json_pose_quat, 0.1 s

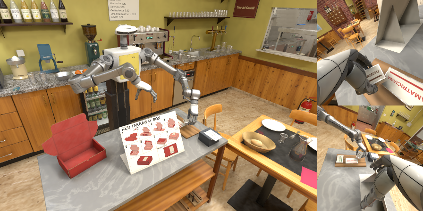R 601 -241 1163, -16 9 -98, 70 71 -5, 104, tips 9 -10 133, 25 112 135, 7 113 135, -11 113 131. L 751 109 887, -13 -16 -98, -77 64 0, 52, tips 12 -13 134, 25 -80 136, 6 -81 135, -11 -81 131. Base. Camera 1423 -982 1723, -60 64 -49, 72 70 3
{"right": {"position": [0.601, -0.241, 1.163], "rotation": [0.092, -0.381, -0.920, -0.009], "gripper": 0.104, "thumb": [0.009, -0.010, 0.133], "index": [0.025, 0.112, 0.135], "middle": [0.007, 0.113, 0.135], "ring": [-0.011, 0.113, 0.131]}, "left": {"position": [0.751, 0.109, 0.887], "rotation": [0.091, 0.423, -0.901, 0.043], "gripper": 0.052, "thumb": [0.012, -0.013, 0.134], "index": [0.025, -0.080, 0.136], "middle": [0.006, -0.081, 0.135], "ring": [-0.011, -0.081, 0.131]}, "base": [0.000, 0.000, 0.000]}

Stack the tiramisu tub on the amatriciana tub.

{"right": {"rotation": [0.091, -0.381, -0.920, -0.009], "thumb": [0.008, -0.010, 0.133]}, "left": {"position": [0.737, 0.105, 0.887], "rotation": [0.098, 0.346, -0.932, 0.038], "gripper": 0.037, "thumb": [0.012, -0.027, 0.132], "index": [0.024, -0.071, 0.134], "middle": [0.006, -0.077, 0.135], "ring": [-0.011, -0.080, 0.131]}}
